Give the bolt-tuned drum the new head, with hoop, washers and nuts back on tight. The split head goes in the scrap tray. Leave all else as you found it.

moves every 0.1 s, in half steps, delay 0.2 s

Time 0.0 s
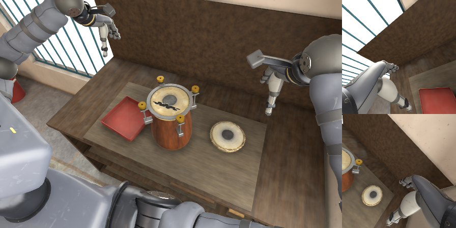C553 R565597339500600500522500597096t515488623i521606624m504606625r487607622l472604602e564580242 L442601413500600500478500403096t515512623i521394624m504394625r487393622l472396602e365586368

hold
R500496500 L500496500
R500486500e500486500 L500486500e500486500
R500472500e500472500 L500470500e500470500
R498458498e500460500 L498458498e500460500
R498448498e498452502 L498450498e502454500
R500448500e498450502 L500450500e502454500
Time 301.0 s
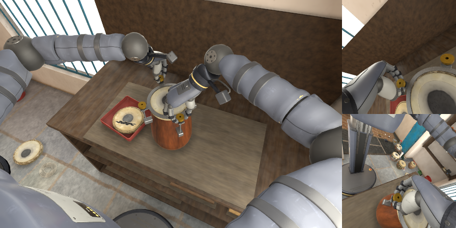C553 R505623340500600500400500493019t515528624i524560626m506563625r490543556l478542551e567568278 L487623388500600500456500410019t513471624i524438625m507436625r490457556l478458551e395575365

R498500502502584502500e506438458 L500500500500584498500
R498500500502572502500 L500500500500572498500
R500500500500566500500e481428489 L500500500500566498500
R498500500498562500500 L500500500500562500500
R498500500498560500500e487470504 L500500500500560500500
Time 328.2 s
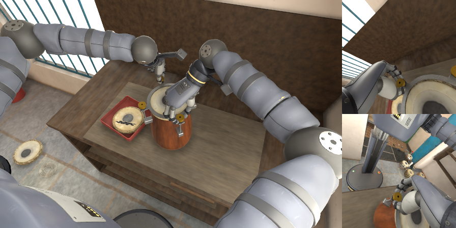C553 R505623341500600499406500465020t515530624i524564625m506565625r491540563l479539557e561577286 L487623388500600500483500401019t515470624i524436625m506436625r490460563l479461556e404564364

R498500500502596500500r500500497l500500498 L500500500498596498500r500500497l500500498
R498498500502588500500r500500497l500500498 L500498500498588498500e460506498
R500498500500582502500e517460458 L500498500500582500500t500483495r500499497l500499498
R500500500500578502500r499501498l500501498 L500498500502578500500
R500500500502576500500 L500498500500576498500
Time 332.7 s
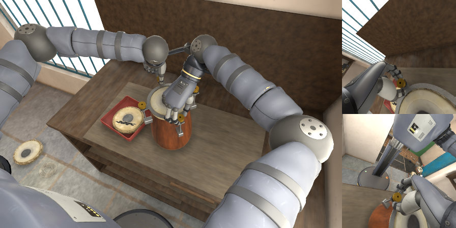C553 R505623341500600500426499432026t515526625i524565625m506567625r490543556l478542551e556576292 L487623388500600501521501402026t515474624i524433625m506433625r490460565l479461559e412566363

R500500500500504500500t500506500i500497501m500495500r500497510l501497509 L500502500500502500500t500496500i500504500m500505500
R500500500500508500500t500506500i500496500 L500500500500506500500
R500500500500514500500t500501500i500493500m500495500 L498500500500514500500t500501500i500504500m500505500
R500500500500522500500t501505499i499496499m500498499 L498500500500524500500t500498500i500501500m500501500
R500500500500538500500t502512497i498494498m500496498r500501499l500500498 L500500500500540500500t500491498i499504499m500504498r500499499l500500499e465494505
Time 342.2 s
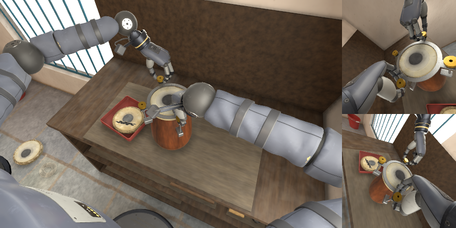C553 R505623340501600499469501595026t515525625i524566625m506567626r490542556l478542550e573568266 L487624388499600500402499520025t513474624i524434625m506434625r489458556l478458551e394578365

R502498500500420500500t500501500i500501500r500498503l500499501 L500500500500420498500
R500500500500420500500r500499506l501498505e492522523 L500500498498420500500e498472498
R500500500500420500500 L500500500498420500500e514486500
R498500500500416502500 L500500500500416500500
R498500500500406502500r500500502l500499504 L500500500500408500500m500501499
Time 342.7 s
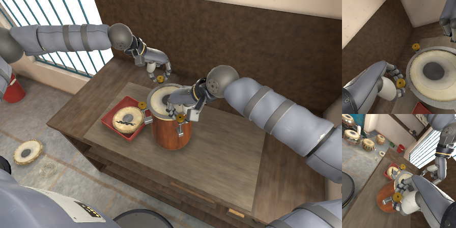C553 R505623341500600499413501550026t515526625i524567625m507568626r490540560l478540553e573571266 L487623388500600500414500450025t513474624i524434625m506434625r489458556l478458551e386567364

R500500500500400500500r500500502l500499502e461516569 L502498500500400500500
R500502500502398500500r500500502l500500502 L502500502500396500500
R500500500500402500500r500500502l500500501 L500500500500400500500
R498500500500412498500m500499500l500500502e447496567 L498500498500412502500
R498500502500434498500 L498500498500434502500
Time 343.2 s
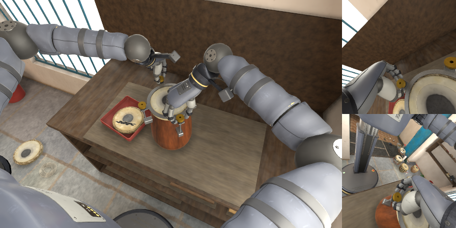C553 R505623341499600500406499466026t515526625i524567625m507568626r490541564l478539558e565577282 L487623388501600500482500402025t513474624i524434625m506435625r489458556l478458551e399564364

R500500500500466498500 L500498498500464502500
hold
R500498498500498500500i499501500r500500501l501500500
hold
hold
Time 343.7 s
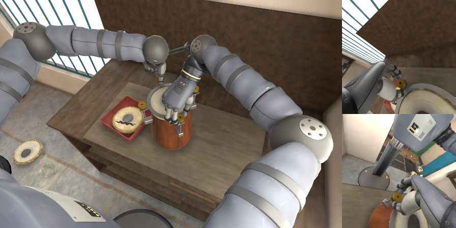C553 R505623341500600500426500433026t515526625i524567625m506567626r490541565l478539559e556576292 L487623388500600500522500402025t513474624i524434625m506435625r489458556l478458551e412565363

R500502500500504498500t500506500i500496500m500494500 L500500500500504500500t502495500i500504500m500499500r501502510l501503509
R500500500500508498500 L500500500500508500500
R500500500500514500500t500501500i500496500m500494500 L500500500500514500500t502500500i500504500e486494502
R500500500500522500500t501505499i500499500m500497499 L500500500500522500500t501497499i500500499m500501500l500500502
R500500500500538500500t502512497i499496499m499495497r500500498l500500499 L500500500500538500500t502490498i499503499m500504499r500500498l500499498
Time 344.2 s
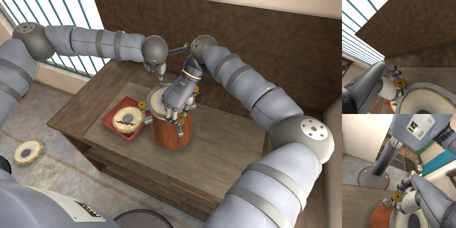C553 R505623341501600500424500435022t514528625i524565626m507564626r490541566l479539559e556576291 L487623388500600500518500402023t514473624i524436625m506434625r490460565l479461559e411565363

R502500500500558500500t503519494i499494498m499492496r500500497l500500497 L500500500500556500500t502483496i499506498m500507498l501500497
R500500498502578500500t503519494i499492498m499491496l501500497e548494441 L498500500500578500500t501483495i499507498r500500497l501500497e428502507
R500500498502594500500t503519494i499491497m500491496r500500497 L498500502500594500500t500483495i499508498m500506498r500500497l501499497
R500500498500602500500r500500497l501501498 L498500502500602498500l501500497e419512502
R500500500500602502500l500500498 L500500502500604498500r499500497l500500498e434506498
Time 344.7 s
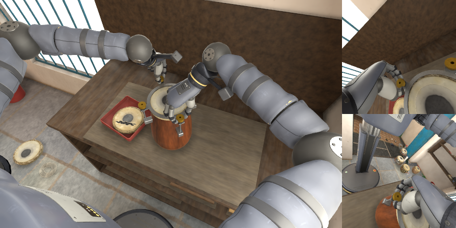C553 R505623341501600500402501480019t514530624i524564625m506563626r490540563l479539557e564577283 L487623388499600500468500405020t515471624i524436625m506436624r491460563l479461557e401565364

R498500500502594502500r500500497l500500498 L500500502500594498500r499500497l500500498
R498498498502584500500i499492498l500500498e517450454 L500500502500584498500
R498498500500578500500 L500500502500578500500t500484495r500499497l500499498
R498500500500576500500r500501497l500501498 L500500502498576500500e508528503
R498500500500574500500e502478490 L500500502498576500500e516522504
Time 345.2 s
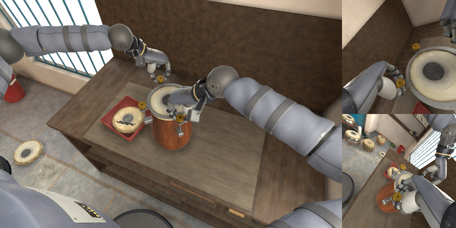C553 R505624341500600500421500561019t513530624i524564625m506563625r490540559l479540554e573570266 L487623388500600500408500462020t515471624i524437625m506436624r490460559l479460553e386568364

R498500500500578500500e501516504 L502500502500578498500r500499499l500499499
R498500500500584500500t505518495r500501499l500501499e495530521 L502500500500584498500
R498500500500592500500 L502500500498592500500
R498500500500598498500 L502500500498598500500t499484495r500499499
R498500502500598498500r499501499e458488577 L500500500500598500500
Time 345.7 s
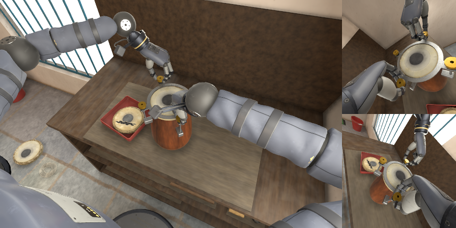C553 R505624341499600499481500598019t513530624i524564625m506563625r490542557l478541552e573567265 L487623388500600501405500533020t515471624i524436625m507436624r490458557l478459551e392575365

R498500502500590498500 L500500498500590500500
R500498502500570498500 L502500498500572502500
R500498502500540498500 L502500498500540502500
hold
Rt506519494
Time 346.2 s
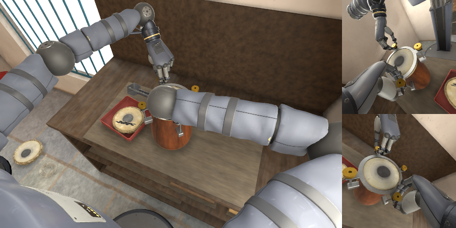C553 R505624341499600501553500585019t514530624i524564625m506563625r490543556l478541551e564566281 L487623389500600500454500589020t514471624i524436625m507436624r490458556l478459551e419578362

hold
Rt504512497i499494498m500494498 Lt499490498i499505499m500504499
R500500502498496498500t500503500i500499500m500499500 L500500498498498500500t500497500i500501500m500501500
R498500502498492500500t499499500i500501500m500501500 L500500498498492500500t500501500i500499500m500499500
R498500502500484500500t499498500i500502500m500503500 L500500500500484500500t500501500i500498500m500498500e476498509
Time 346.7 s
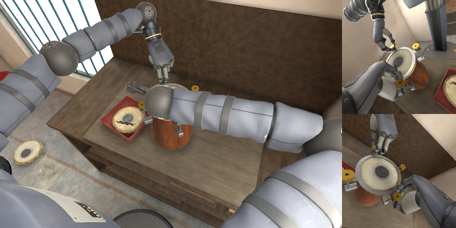C553 R505624340499600501555500583020t514529625i524564625m507563625r490543556l478541551e563566283 L487623388500600500455500589021t514472624i524436625m507436625r490458556l478459551e421578361

R500500500500474500500t500497500i500503500m500504500 L500500500500474500500t500500499
R500500500500458498500 L500500500500458500500
R500500500500438500500i500501500e530502450 L498502500500438500500e414500517
R500500498500416500500r500500503l500499502 L498500500500418500500
R500498498500404500500t501500500r500499504l501498505 L498498500500406500500
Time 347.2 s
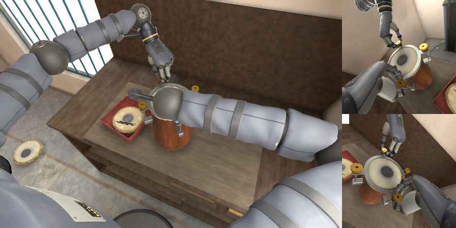C553 R505624341500600500532500595027t514526625i524567626m506567626r490543556l478541551e566567278 L487624388500600500434500575025t514474624i524434625m507434625r490458556l478459551e413578363

R502498498500408500500r500498507l500499504e525492445 L500498500500406498500
R502498500502416502500t501501500r500499504 L500498500500414498500
R502498502502420502500r500501503l500500502 L500500500500420498500e454444495
R502500502500422500500r500500502 L500500498500422500500
R502500500500424500500r500500502 L500498500498424500500
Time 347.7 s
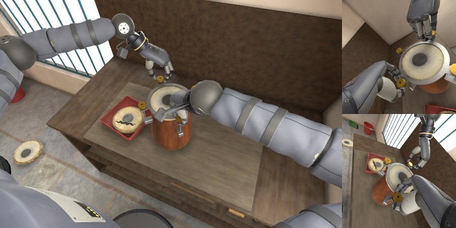C553 R505624340500600500454500589027t515526625i524567625m506568626r490541562l478540556e574566264 L487624388500600500400500505025t514474624i524434625m507434625r490458556l478459551e390574365

R500502500500424500500l501500502e492522523 L500500500498424500500
R498500502500424500500r500500502 L500500500500424500500e508492499
R498500502500422500500 L500500500500422500500e519524505
R500500500500412500500r500499501l500500501 L500500502500412500500
R500500500500402500500e463522567 L502500502500400500500
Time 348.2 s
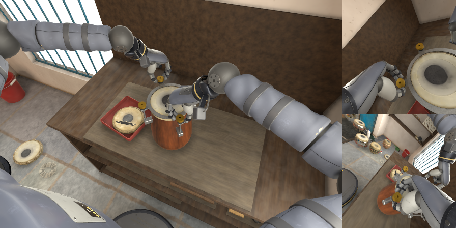C553 R505623341500600500411500545027t515526625i524567625m506568626r490541565l479540558e572571268 L487624388499600500416500446025t514473624i524434625m507433625r490458556l478459551e388563364

R500500498500396500500 L502500500500394500500m500502499
R500500500500396500500e445504579 L500498500500396500500m500501500
R498500500500406500500 L500500500502406500500i500499500r500500501
R498500502500424500500 L500500500502424500500e575492487
R500502500500454498500 L500500498500454500500
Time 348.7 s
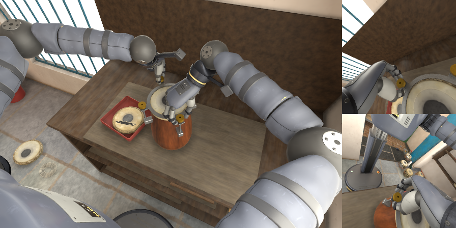C553 R505623341499600500412499453027t515526625i524567625m506568626r490540566l478540559e562576285 L487623388500600500497500400024t514474624i524434625m507434625r490458556l478459551e403563364

Rt500500499
hold
hold
R500500500500504500500t500505500i499495500m500495500 L500500500500504500500t501497501i500504500m500503501r500502509l501502508
R500500500500508500500t500505500m500494499 L500500500500508500500i500505500m500504501
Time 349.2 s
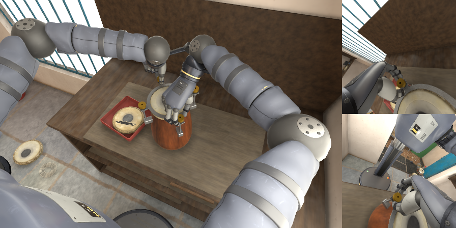C553 R505624341500600500429500430027t515526624i524567625m506568626r490540566l478540559e555576292 L487623388500600501525500403025t514473624i524433625m507434625r490458557l478459551e413563362

R500500500500514500500t500499500i500494500m500494499 L500500500500514500500t501499500i500505500m500505500
R500498500500522500500t500503499i500498499m500498499e514496486 L500500500498522500500t501496499i500502499m500502499
R500500500500538500500t501510497i499496498m500495498r500500498l501500499 L500500498500538500500t501489497i499504498m499504497r500500498l500500499
R502500500500554500500t502518496i499494498m499493497r500500497l501500497 L502500498500554500500t501483495i499507497m499506496r500500497l500500497
R500500500500574500500t502518495i499492498m499491497e544496448 L500500500500572500500t500483495i498508498m500508497
